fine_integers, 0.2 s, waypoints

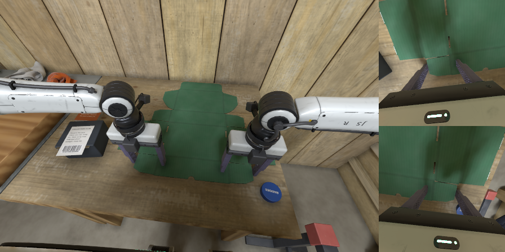R 372 -140 17, 0 3 -100, -6 -100 -3, 91. L 387 158 16, 0 -3 -100, -5 -100 3, 91. Base. Camera 148 5 484, 65 4 -76, 6 -100 0
37165,-14031,1691,-31062,871,78,9116,38730,15782,1618,31061,-747,-33,9123,0,0,0

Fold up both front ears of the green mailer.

37203,-13147,3490,-30891,805,13,8981,38685,14896,3517,30898,-800,-1,8987,-11,-2,0
